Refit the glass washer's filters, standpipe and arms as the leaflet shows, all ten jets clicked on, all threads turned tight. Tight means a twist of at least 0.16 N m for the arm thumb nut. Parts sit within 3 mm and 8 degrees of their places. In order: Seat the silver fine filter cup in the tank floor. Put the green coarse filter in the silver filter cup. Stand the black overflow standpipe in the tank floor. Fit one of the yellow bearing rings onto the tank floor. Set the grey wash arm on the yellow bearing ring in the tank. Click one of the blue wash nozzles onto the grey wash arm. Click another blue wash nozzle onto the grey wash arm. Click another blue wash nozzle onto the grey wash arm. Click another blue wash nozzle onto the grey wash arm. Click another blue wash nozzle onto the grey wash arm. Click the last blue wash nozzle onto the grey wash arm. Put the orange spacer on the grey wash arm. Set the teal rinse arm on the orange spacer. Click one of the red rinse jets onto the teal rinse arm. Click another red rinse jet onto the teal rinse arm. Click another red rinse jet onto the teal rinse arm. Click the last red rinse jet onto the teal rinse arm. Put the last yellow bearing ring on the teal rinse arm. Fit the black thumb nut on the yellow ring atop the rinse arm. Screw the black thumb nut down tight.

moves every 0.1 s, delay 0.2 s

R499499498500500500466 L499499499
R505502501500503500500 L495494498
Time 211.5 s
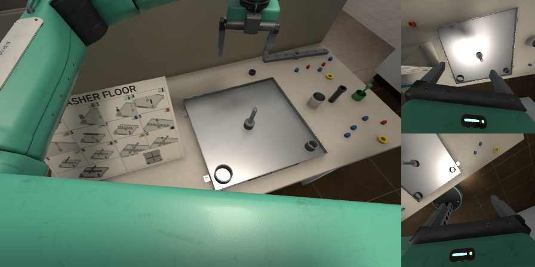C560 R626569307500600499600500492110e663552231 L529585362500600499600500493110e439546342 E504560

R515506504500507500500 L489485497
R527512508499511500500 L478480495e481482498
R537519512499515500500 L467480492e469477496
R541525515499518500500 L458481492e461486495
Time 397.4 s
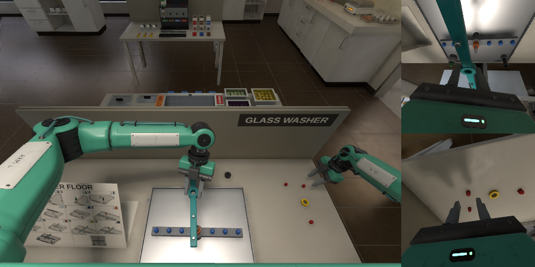C548 R631703355466594499501499400039e641606273 L494653316486586451596500473035e410590325 E500548

L503535472500501500500
L499537466500502500500
L496536466
L496529472
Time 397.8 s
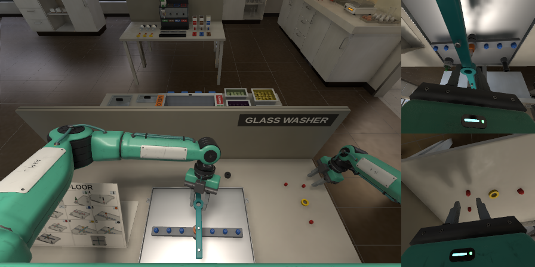C548 R631703355466594499501499400039e641606273 L498666308485586451596500471035e416596324 E500548

L497519481
L498509491
L498503497
hold
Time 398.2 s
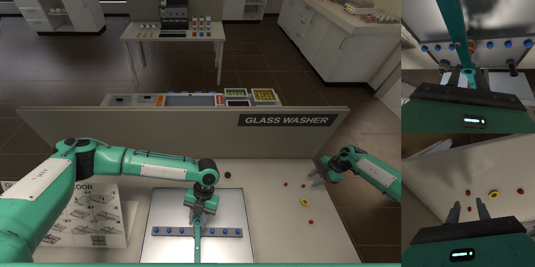C548 R631703355466594499501499400039e641606274 L497678298485586452595500470035e416605320 E500548

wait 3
L498499498
hold
L498499499
hold
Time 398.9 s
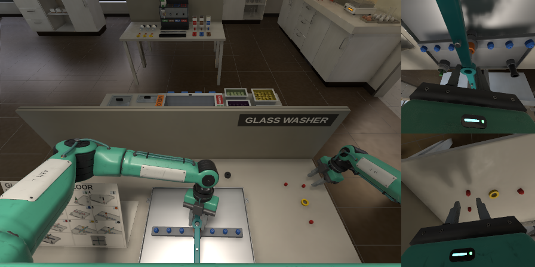C548 R631703355466594499501499400039e641606274 L496678298485586452595500470035e415605319 E500548

hold
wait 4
L499507498500501500500
L500515497
L499519498
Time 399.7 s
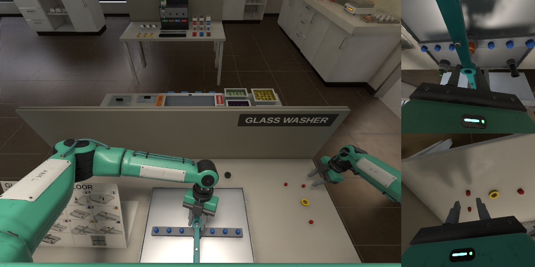C548 R631703355466594499501499400039e641606274 L496678298485586452595500470035e415605319 E500548

L499519499
L499520499e506507497
L500519499e506506497
L500511499
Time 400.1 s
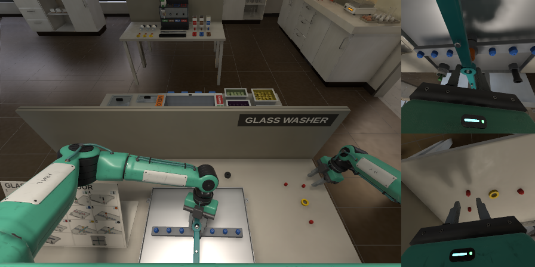C548 R631703355466594499501499400039e641606274 L496687297484586451595500469035e417610317 E500548

hold
hold
L500500499500500500518
hold
